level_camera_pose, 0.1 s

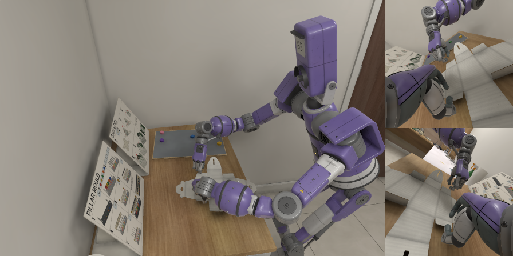R 20 915 1023, -3 99 -10, -25 -11 -96, 11, tips 18 28 107, 17 65 108, 6 44 74, -10 41 66. L 18 915 847, -3 99 10, 22 10 -97, 10, tips 17 -29 106, 18 -65 107, 6 -44 74, -10 -40 66. Base. Camera 948, -2 54 84, 100 3 0
R505729506497599490475489404011t500500500i500500500m500500500r500500500 L505729462497599510522510403010t500500500i500500500m500500500r500500500 B500500500

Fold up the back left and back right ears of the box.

R505729507499600491488491401011 L505729461499600509509509401010r500500499
